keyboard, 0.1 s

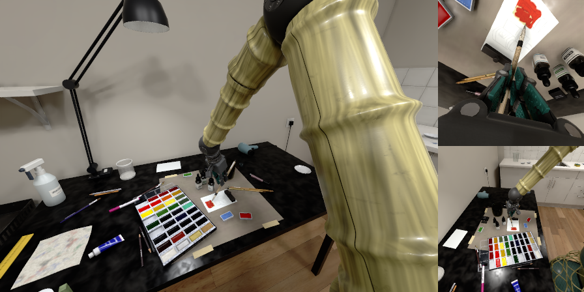R 15 470 633, 23 94 26, -74 -1 67, 10. Base. Camera 561, 0 42 91, 100 0 0

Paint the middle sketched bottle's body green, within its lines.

> a5 r5 s1 x10
